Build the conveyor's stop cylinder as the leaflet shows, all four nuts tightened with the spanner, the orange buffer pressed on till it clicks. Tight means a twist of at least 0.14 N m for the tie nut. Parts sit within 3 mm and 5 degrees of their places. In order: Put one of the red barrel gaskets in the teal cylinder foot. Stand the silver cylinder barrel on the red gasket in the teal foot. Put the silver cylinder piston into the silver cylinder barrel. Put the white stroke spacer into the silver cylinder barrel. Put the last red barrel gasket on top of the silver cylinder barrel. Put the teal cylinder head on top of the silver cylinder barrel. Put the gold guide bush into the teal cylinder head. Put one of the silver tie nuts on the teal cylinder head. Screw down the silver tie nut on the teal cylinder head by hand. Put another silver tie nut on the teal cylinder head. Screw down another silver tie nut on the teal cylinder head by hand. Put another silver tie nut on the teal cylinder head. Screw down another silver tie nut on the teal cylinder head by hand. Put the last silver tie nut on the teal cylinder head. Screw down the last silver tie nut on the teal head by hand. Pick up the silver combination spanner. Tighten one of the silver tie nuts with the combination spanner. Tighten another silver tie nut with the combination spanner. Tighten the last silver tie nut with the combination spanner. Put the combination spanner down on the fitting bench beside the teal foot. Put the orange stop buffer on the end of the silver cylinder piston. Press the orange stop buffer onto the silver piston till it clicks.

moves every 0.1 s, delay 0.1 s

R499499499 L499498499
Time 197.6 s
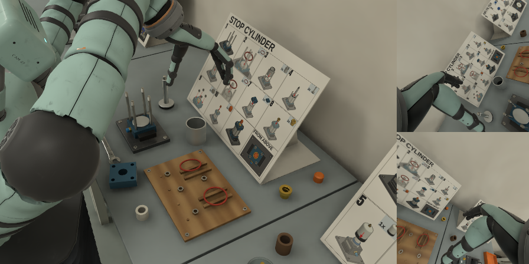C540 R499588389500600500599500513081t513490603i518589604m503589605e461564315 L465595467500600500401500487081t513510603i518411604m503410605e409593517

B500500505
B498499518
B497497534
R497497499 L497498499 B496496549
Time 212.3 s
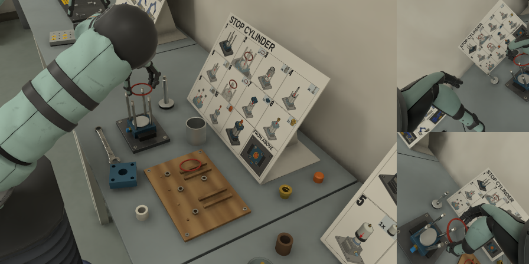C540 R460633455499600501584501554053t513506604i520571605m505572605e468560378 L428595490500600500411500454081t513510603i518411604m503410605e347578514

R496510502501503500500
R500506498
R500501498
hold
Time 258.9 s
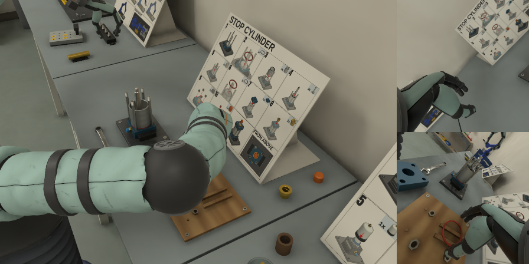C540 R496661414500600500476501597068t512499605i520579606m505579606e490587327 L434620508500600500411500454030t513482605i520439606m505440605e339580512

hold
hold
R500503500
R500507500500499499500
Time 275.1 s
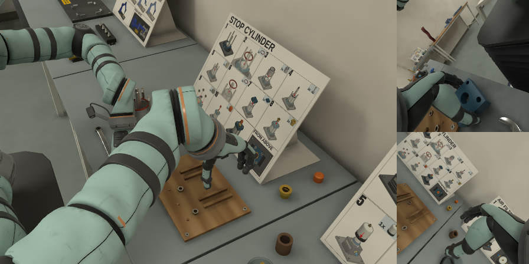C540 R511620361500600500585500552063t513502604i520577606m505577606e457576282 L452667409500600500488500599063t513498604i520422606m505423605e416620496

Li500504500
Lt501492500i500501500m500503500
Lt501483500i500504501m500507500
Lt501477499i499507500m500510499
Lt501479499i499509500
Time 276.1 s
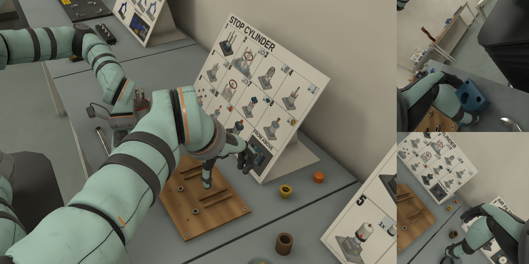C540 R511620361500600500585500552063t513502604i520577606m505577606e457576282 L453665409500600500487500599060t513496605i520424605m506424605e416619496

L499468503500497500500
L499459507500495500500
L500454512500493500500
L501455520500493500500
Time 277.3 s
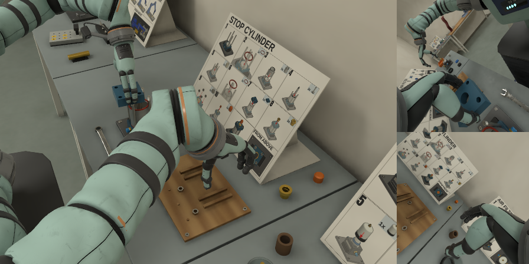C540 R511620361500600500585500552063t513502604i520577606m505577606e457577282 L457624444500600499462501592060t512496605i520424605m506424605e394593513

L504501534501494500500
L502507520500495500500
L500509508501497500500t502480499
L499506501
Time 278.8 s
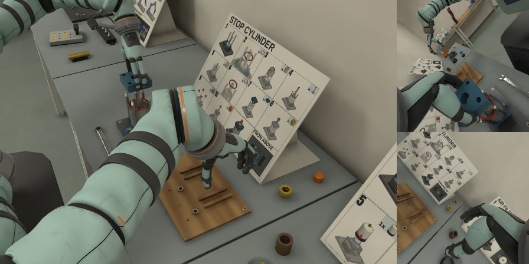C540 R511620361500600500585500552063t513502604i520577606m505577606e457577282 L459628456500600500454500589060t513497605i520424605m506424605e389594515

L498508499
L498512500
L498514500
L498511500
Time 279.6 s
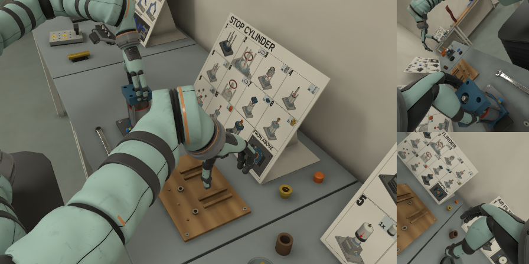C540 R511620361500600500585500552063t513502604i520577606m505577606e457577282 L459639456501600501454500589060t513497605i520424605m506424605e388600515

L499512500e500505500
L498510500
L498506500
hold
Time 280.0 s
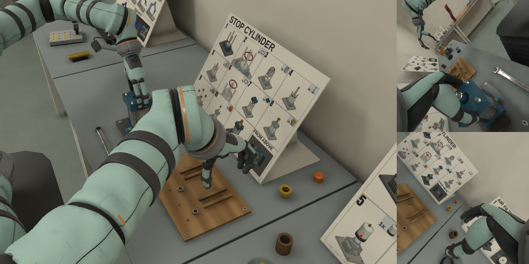C540 R511620361500600500585500552063t513502604i520577606m505577606e457576282 L459643456501600501454500589060t513497605i520424605m506424605e388602516

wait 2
L499499500t501481499i500508500m499510499
Lt500492500i500504500m500504500
Lt500501500i500499500m500499500
Lt500501500
Lt500501500i500498500m500498500
Lt500502500i500498500m500498500
Lt500504500i500496500m500496500
Lt500505500i500496500m500495500
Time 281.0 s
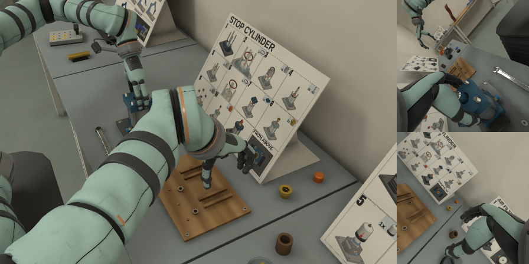C540 R511620361500600500585500552063t513502604i520577606m505577606e457576282 L459643456501600501454500589069t512501605i520420605m506420605e388602515

hold
Lm500498500
hold
hold
R502501503t500504500i500498500m500496500 L499493499
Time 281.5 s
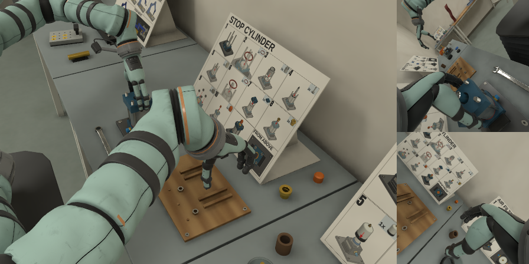C540 R511620361500600500585500552063t513502604i520577606m505577606e457576282 L459643456501600501454500589074t512504605i520418605m506417605e388602516

R506506506t500505500i500496500m500495500 L499486499
R513513512500501500500t500505500 L499481500500499500500
R520518517t500505500i500496500m500495500 L499477501500497500500
R524523522500501500500t500504500i500496500m500495500 L497476504499492500500
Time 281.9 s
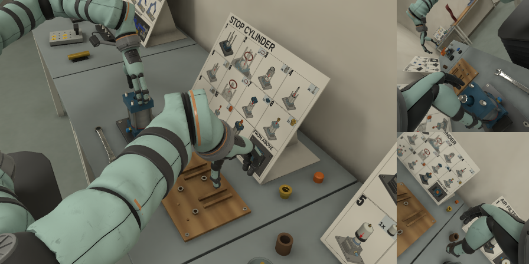C540 R517626366500600500586500552053t513507604i520573606m505572606e463572288 L459636456501600501452499588074t512504605i520418605m506417605e388598515

R527526524500502499500i500496500 L495476507499487500500
R528527525t500502500i500499500m500499500 L492479513500484500500
R528527525501502499500t500503500i500499500m500499500 L489483520500483500500
R528527525t500501500e525502540 L487486524500483500500
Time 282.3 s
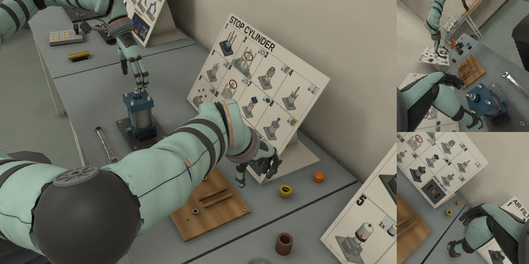C540 R530639377499600500587501549047t513510604i520570606m505569606e475570304 L456627461501600501433500574074t512504605i520418605m506417605e379591517

R528527524501501499500i500499500 L486489527500483500500
R528527524500502499500 L485490529500482500500
R528527524 L485490528500483501500
R526525522501501499500 L485491528499483501500
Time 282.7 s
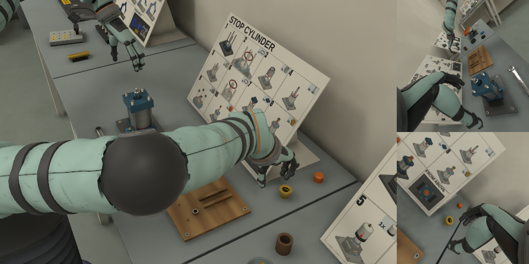C540 R543652388499600499588501547046t513510605i520569606m505568606e485575321 L450623474500600500416500554074t512504605i520418605m506417605e365586518

R522521519501502499500 L486491528500483500500
R515515514 L486491528500483500500
R509508508 L485493528500483500500
R504502503 L485495528500483500500
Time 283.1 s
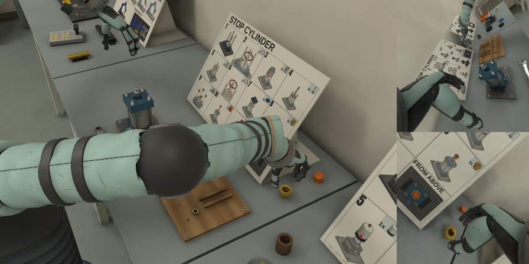C540 R550659394499600500589501546046t513510605i520569606m505568606e489581331 L444620487501600500404501530074t512504605i520418605m506417605e351582516

L485496527500483501500
L485497528501482501500
R499499499 L486498528501483500500
L487500526500485500500
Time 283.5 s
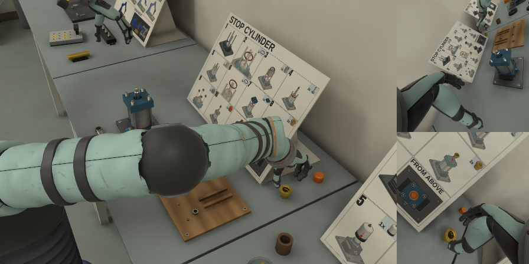C540 R551659395500600500589500546046t513510605i520569606m505568606e489582331 L438620500500600500400500503074t512504605i520418605m506417605e341580513

L488501522500486500500
L491500516501490500500
L494500509501494500500
L497499503
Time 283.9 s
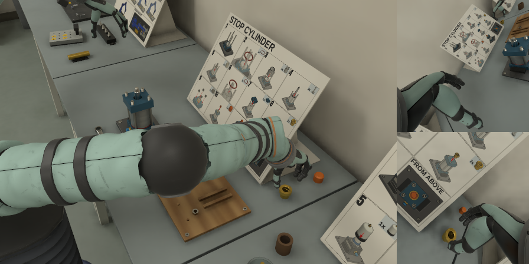C540 R551659395500600500589500546046t513510605i520569606m505568606e489582331 L434620508500600500401500487074t512504605i520418605m506417605e337578511

hold
L500498499500500500500
hold
hold
hold
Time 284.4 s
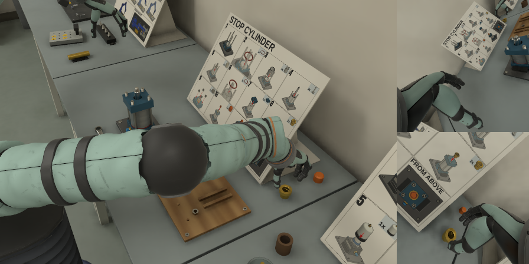C540 R551659395500600500589500546046t513510605i520569606m505568606e489582331 L434620508500600500401500487074t512504605i520418605m506417605e337578511

R499499498
R500499497 L499498498
hold
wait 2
R499501499
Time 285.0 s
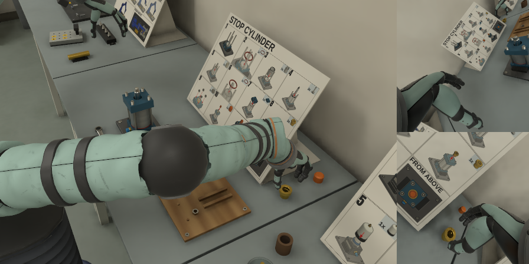C540 R551660394500600500589500546046t513510605i520569606m505568606e489582331 L434620508500600500401500487074t512504605i520418605m506417605e337578511

R498505499
R498510499
R499513499e502506507
R499511499
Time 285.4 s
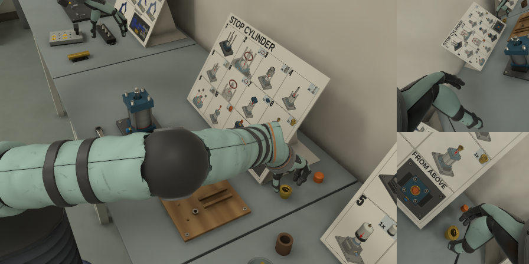C540 R551664394500600500589500546046t513510605i520569606m505568606e490584332 L434620508500600500401500487074t512504605i520418605m506417605e337578511

R499507499500500499500
hold
hold
hold
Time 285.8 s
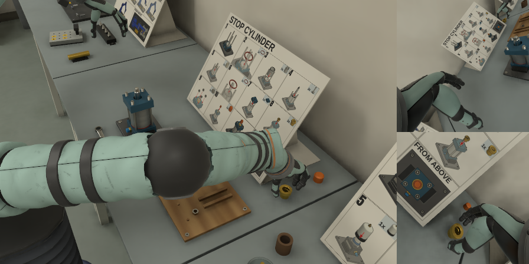C540 R551666394500600500589500546046t513510605i520569606m505568606e490585333 L434620508500600500401500487074t512504605i520418605m506417605e337578511

R499499500
Rt500502500i500497500m500497500
Rt500505500i500495500m500495500
Rm500494500
Rt500504500i500495500m500494500
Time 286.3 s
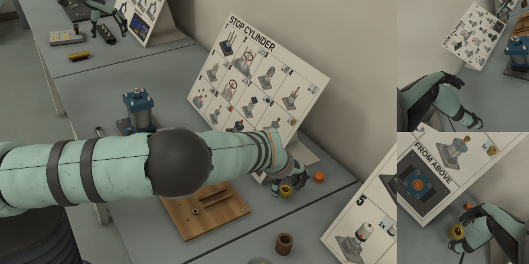C540 R551667394500600500589500546040t513513605i520566606m505565606e490585333 L434620508500600500401500487074t512504605i520418605m506417605e337578511

Rt500504500i500494500m500494500
Rt500504500i500494500m500494500
Rt500504500i500494500m500494500
Rt500504500i500494500m500494500
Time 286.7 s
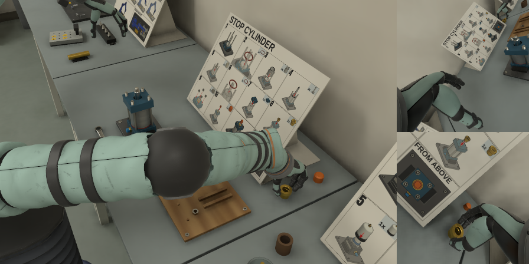C540 R551667394500600500589500546027t513518605i520558606m505557606e490585333 L434620508500600500401500487074t512504605i520418605m506417605e337578511

Rt500504500i500494500m500494500
Rt500502499i500498499m500499499
Rt500507498i500497498m500498498
Rt501512497i499496498m500496497
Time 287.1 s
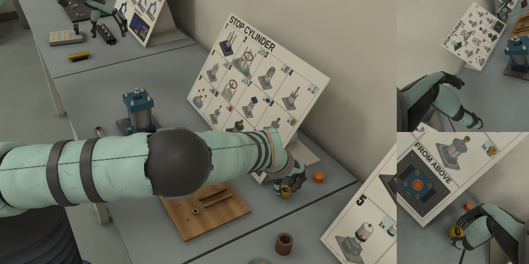C540 R551667394500600500589500546025t513518604i520556605m505555605e490585333 L434620508500600500401500487074t512504605i520418605m506417605e337578511

hold
Ri499495499
hold
hold
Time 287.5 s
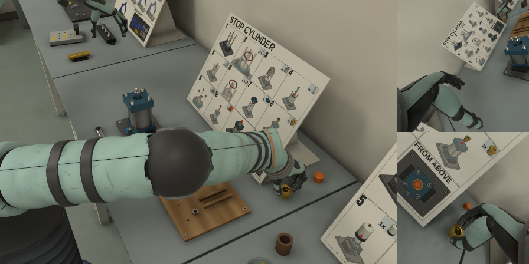C540 R551667394500600500589500546023t513519604i520556605m505554605e490585333 L434620508500600500401500487074t512504605i520418605m506417605e337578511

R499492499
R498484499
R496474500
R492465501
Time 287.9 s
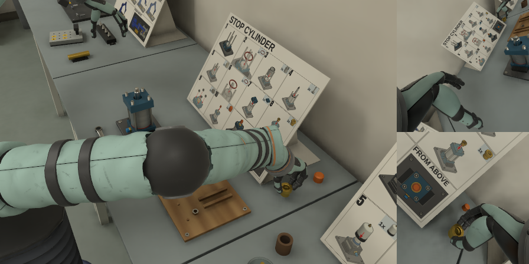C540 R551662394501600500589499546023t513519604i520556605m505554605e489581331 L434620508500600500401500487074t512504605i520418605m506417605e337578511

R481460504
R469461507e489472493
R459469510
R453477512
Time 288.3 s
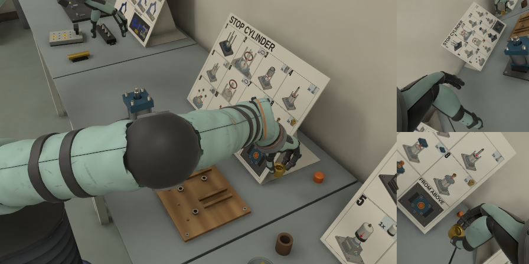C540 R541646397501600500589499546023t513519604i520556605m505554605e484570327 L434620508500600500401500487074t512504605i520418605m506417605e337578511

R451481513
R451483514
R451483517
R452483521
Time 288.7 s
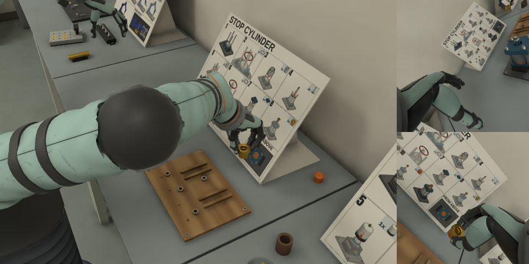C540 R517637405501600500589499546023t513519604i520556605m505554605e480562327 L434620508500600500401500487074t512504605i520418605m506417605e337578511

R454482525
R457482528e490479530
R460483531e488479535
R462483533
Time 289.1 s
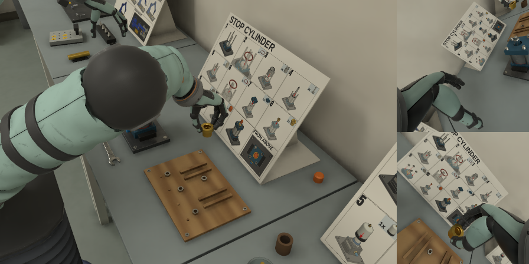C540 R500631415501600500589499546023t513519604i520556605m505554605e476553339 L434620508500600500401500487074t512504605i520418605m506417605e337578511

R464483536
R466483537
R466486538
R465490537
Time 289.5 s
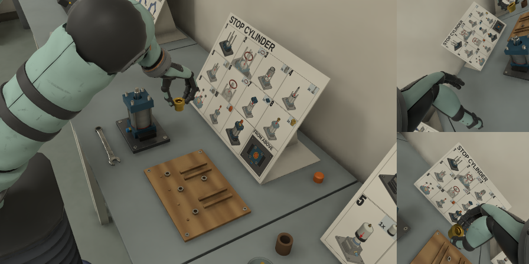C540 R485624432501600500589500546023t513519604i520556605m505554605e468547356 L434620508500600500401500487074t512504605i520418605m506417605e337578511

R463494536
R462499534
R463504530
R466507524
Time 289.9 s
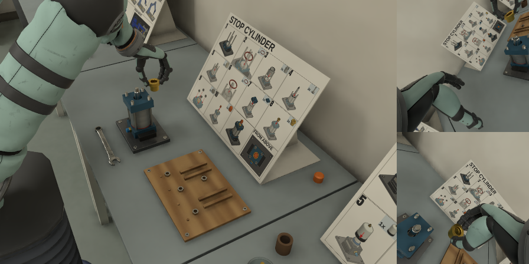C540 R466624450501600499589500546023t513519604i520556605m505554605e459546374 L434620508500600500401500487074t512504605i520418605m506417605e337578511

R474506516
R484504509
R493502503
hold
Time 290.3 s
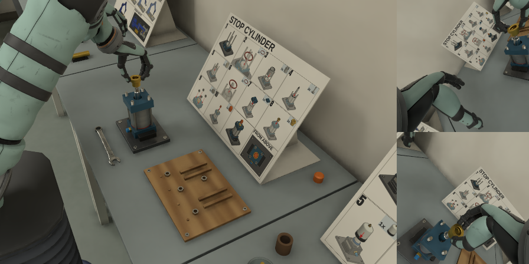C540 R459627456501600500589500546023t513519604i520556605m505554605e454547381 L434620508500600500401500487074t512504605i520418605m506417605e337578511

hold
hold
R501500498502500501500
R502503497503500502500
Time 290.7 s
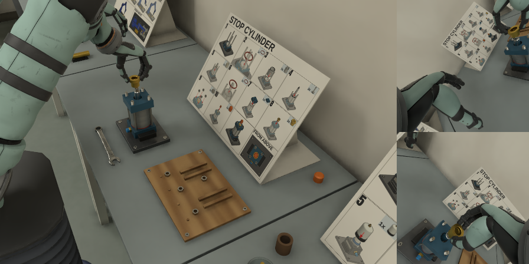C540 R459627456500600501589500546023t513519604i520556605m505554605e455547380 L434620508500600500401500487074t512504605i520418605m506417605e337578511

R501505497
R501507498501500500500
R500509498
R499509498
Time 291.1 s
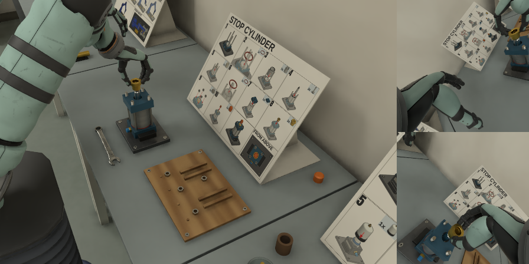C540 R459630456499600503589500546023t513519604i520556605m505554605e456549381 L434620508500600500401500487074t512504605i520418605m506417605e337578511

R499510498
R500511499e499505506
R500510499
R500508498
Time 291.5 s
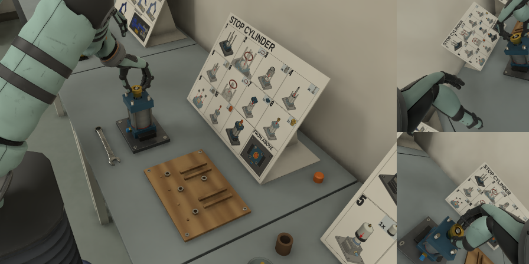C540 R459636455499600503589500546023t513520604i520556605m505554605e456551383 L434620508500600500401500487074t512504605i520418605m506417605e337578511

R499506498
R499505499
hold
hold
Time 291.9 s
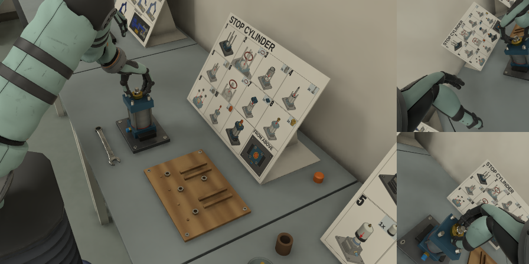C540 R459639456499600503589500546023t513520604i520556605m505554605e456552384 L434620508500600500401500487074t512504605i520418605m506417605e337578511

R500499498
hold
Rt500508499m500497500
Rt500503500i500498500m500499500
